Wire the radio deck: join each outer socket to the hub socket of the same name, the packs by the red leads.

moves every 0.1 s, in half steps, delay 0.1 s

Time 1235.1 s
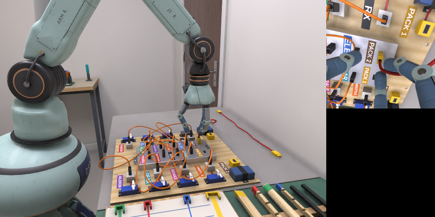C518 R526570415500600500599500487028t500461647i512507647m489507647e463448412

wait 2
R500470500
R504444500500494500500
R529436497500472500500
R559444493497450501500
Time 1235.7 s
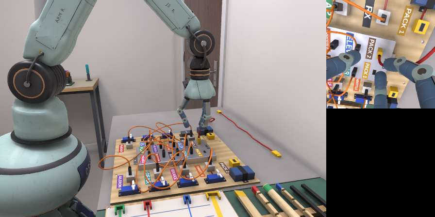C518 R526564415501600500599499488028t500461647i512507647m489507647e459446412

R578464493497432501500
R587484494499424502500
R589496493500420500500
R590506491498420499500
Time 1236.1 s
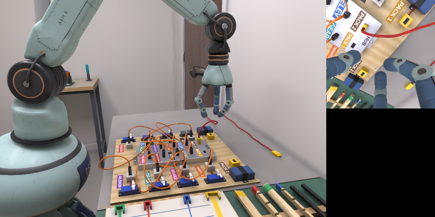C518 R541555414500600500594500534028t500461647i512507647m489507647e466451412

R590518491498420499500
R589528493498420499500
R587538492498422499500
R589548493498420499500
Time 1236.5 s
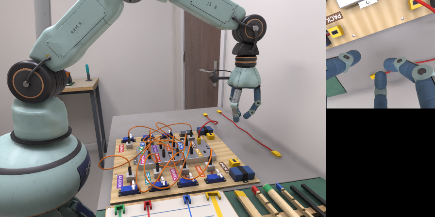C518 R561558413500600499558501581028t500461647i512507647m489507647e480464411

R587554492498422499500
R583558492498426499500
R562558495500444500500
R538550498501466498500
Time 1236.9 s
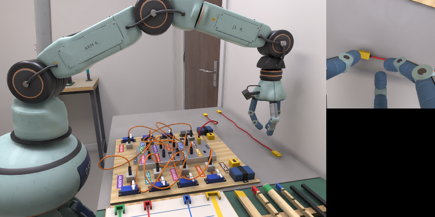C518 R580569411500600497503503600028t500461647i512507647m489507647e495488411

R518530499499484497500
hold
hold
R500500500500500500500
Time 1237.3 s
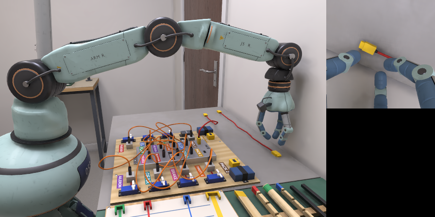C518 R585576411500600497487503599028t500461647i512507647m489507647e499499411

hold
hold
R499518497500494500500
R496536494498490499500
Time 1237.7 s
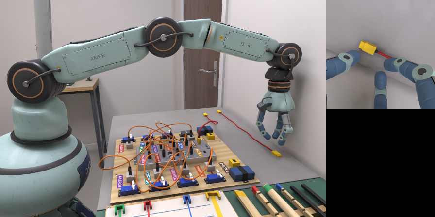C518 R585576411500600497487503599028t500461647i512507647m489507647e499499411

R497540492498490499500
R498530495498494499500
R499526497
R500520500
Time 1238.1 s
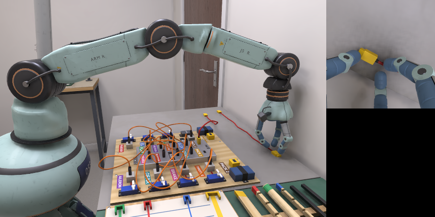C518 R584583409501600496481504598028t500461647i512507647m489507647e499501410

R499512502
hold
Rt500501500
R500504500t500502500m499501500
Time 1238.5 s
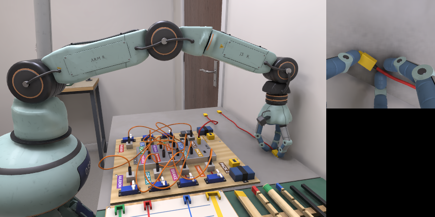C518 R584586409501600495481505598029t500460647i512507647m489507647e500502411

Rt500503500i496498500m503498499
Rt500504500m505497499
Rt500504500m504497500
Rm502499500
Ri499500500m500499500
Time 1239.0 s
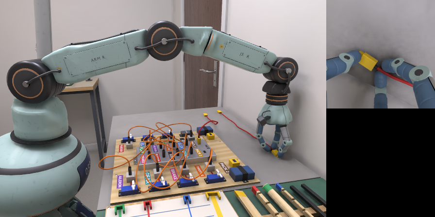C518 R584586409501600495481505598023t500461647i509505647m491505647e500502411

Rt500502500
Rt500501499
hold
Rt500501499i498499499m501500500
hold
Ri497499499
Ri497500498m502500499
Rt500502501i497500499m502501499
R499502502500500500500i499500500
R499494502496498499500m502501499
R499486504488498497500t500502501i500499500m501500500
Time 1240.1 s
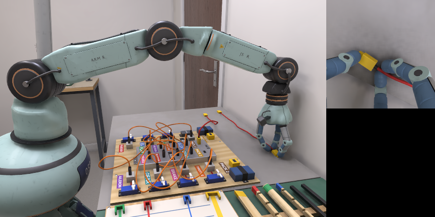C518 R584586409501600495481505598023t500461647i509505647m491505647e500501411

R499484508471496493500
R497488512455494488500t500499500
R497488512447492487500t500498500
R498490510446492489500i499500500
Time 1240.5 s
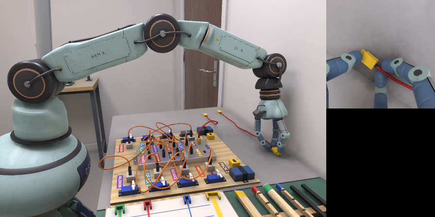C518 R584583410507597475479526594023t500463647i509505647m491505647e497496417

R499492508454492490500t500499500
R500494506466494493500
R499496504480498496500t500499499
hold
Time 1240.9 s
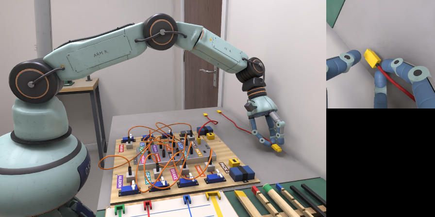C518 R584581411516583446477556580024t500461647i509505647m491505647e496496427

hold
hold
hold
Rt500511500i498499499m502499499
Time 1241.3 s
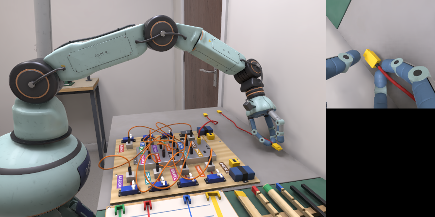C518 R584580411516581443478559578024t500460646i509505647m491505647e496496428

Rt500512504
Rt500513504
Rt500515502m502499500
Rt500521497
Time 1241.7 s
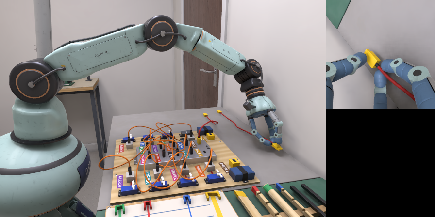C518 R584580411516581443478559578017t500471650i509505647m491505647e496496428

hold
hold
Rt500508497
Rt500504498
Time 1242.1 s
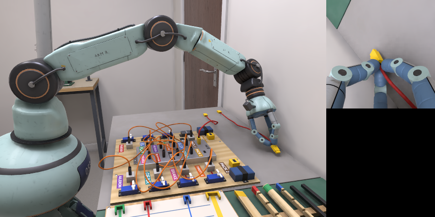C518 R584580411516581443478559578003t500490647i509505647m492505647e496496428

Rt500502499
hold
Rt500501500
R498496499
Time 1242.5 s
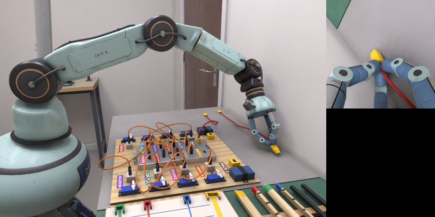C518 R584580411516581443478559578003t500491647i509505647m492505647e496496428

R492472499504504495500
R484442498508512490500
R467420495516524483500
R452414491522536477500
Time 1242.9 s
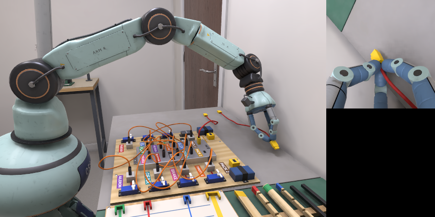C518 R582574411517582445483557580003t500492647i509505647m492505648e494489427

R438420488530546473500
R428432486535554471500
R420456485538560470500
R415478485540564471500
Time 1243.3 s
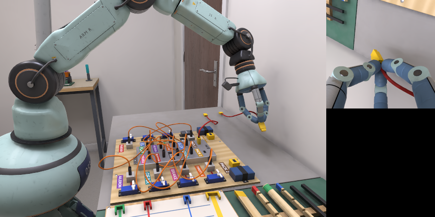C518 R569558409519589458521538590003t500492647i509505647m492505648e480466421

R415490485542568476500
R418496484542568480500
R416506483543570483500
R416516483543570485500
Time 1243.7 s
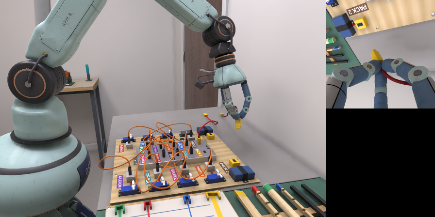C518 R551555406521595476568503574003t500492647i509505647m492505648e465450414

R416534483543570489500
R424552486540564492500
R446558489529546497500
R468552494517526500500
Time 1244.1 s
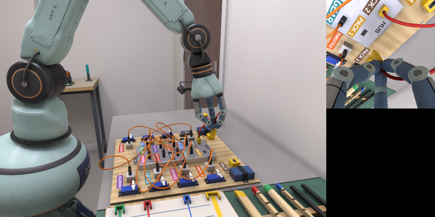C518 R533562403523597496594479528003t500492647i509505647m492505648e455443409

R484532496508512501500
hold
hold
hold
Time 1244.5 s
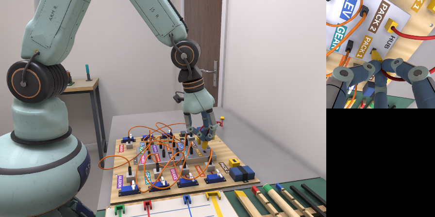C518 R529570402523597502596477513003t500492647i509505647m492505648e457444407

hold
hold
R500500504502520501500
R501500507502542501500
R501500507503548499500
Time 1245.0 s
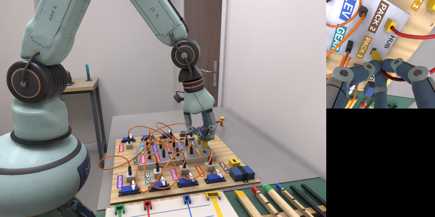C518 R529570402523597501597477508003t500492647i509505647m492505648e457444408

R502500505503542499500
R501500503502526501500
R500500500
hold
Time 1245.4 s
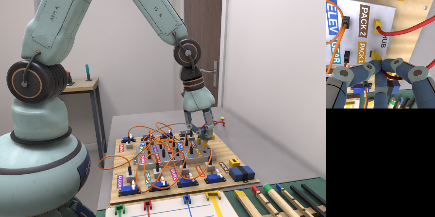C518 R529570403522597495595477479003t500492647i509505647m492505648e457445409

hold
R500506494502500501500
R502510490505500504500
R503508493
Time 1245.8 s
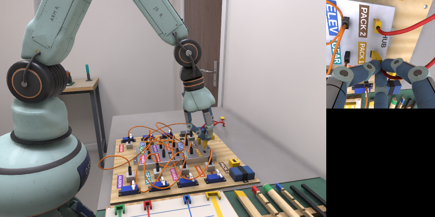C518 R529570403522598496595478478003t500492647i509505647m492505648e458445409

R501502496
hold
hold
hold
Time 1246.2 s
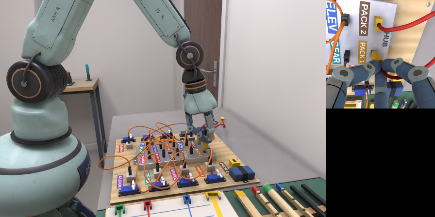C518 R529571402520598497595480478003t500492647i509505647m492505648e459446408

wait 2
R501502498
R502506494
R502510494
R501510496
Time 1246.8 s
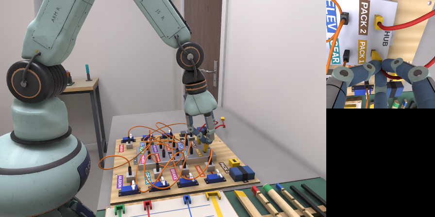C518 R530572401520598497595480478003t500492647i509505647m492505648e460446408

hold
R501502498t500500499
hold
Rt500501498
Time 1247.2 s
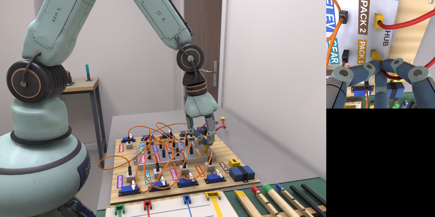C518 R530573400520598497595480478003t500492647i509505647m492505648e460447408

hold
Rt500501499
R499502502t500501500
R499504502t500500501
hold
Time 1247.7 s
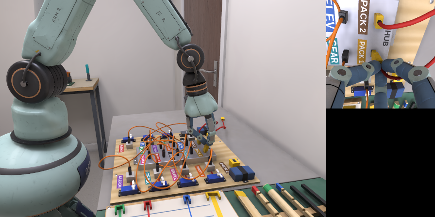C518 R530573400520598497595480478003t500492646i509505647m492505647e461447408

Rt500500501
Rt500500501
hold
Rt500500501
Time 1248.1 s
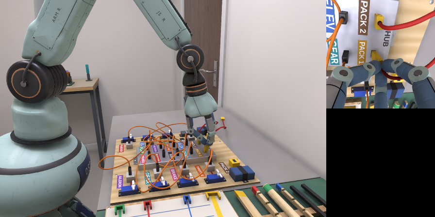C518 R530573401520598497595480478003t500492647i509505647m492505648e461447408

Rt500499501
hold
Rt500498501
hold
Rt500497500
hold
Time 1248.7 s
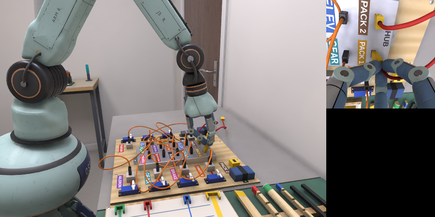C518 R530573401520598497595480478003t500492647i509506647m492506648e461447408

Rt500497499
hold
Rt500500499
R501502498500496500500t500502500
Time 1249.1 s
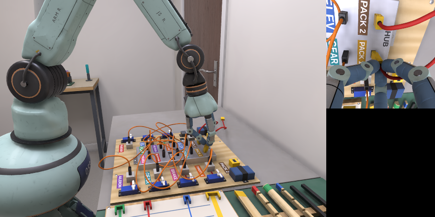C518 R530573401520598497595480478004t500489646i509505647m492505647e461447408

Rt500502501
R500502500500498500500t500502501
R497504501500498504500
R497502501501498513500t500502500
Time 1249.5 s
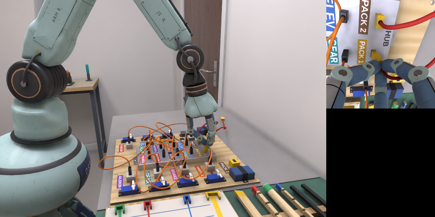C518 R530573400520598498596480480003t500492647i509505647m492505648e461447407

R495502502502500522500
R495504502504500527500
R497504503503500525500t500499500
R497508501502500516500t500499500i496497499
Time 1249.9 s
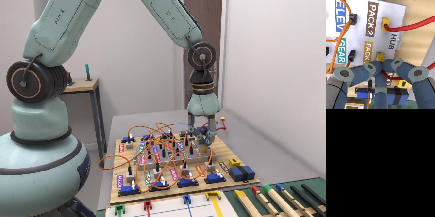C518 R529573401505600500598495481002t500493647i509506647m492505648e464449407

R497512501i494496498m502498499
R498516499i491495497m503497498
R498516499500496500500i490495496m504497497
R498510499500488500500i488495494m505497496
